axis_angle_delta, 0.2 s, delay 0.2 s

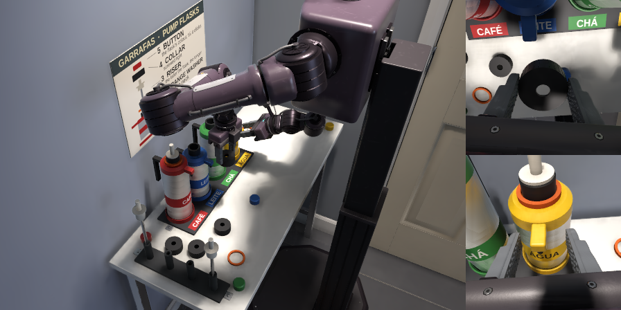R 373 -115 151, 88 1 -48, 2 -100 0, 50. L 323 104 224, 0 0 -100, -17 -99 0, 54. Base. Camera -156 964 1111, 35 -66 -67, -88 -47 0

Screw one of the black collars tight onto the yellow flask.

right position: 0.2 0.0 -0.2; rotation: -0.02 0.56 0.83 0.2
left position: 7.0 -4.1 5.5; rotation: 0.02 0.14 0.99 0.5; gripper: 4.4
base: 0.0 0.0 0.0
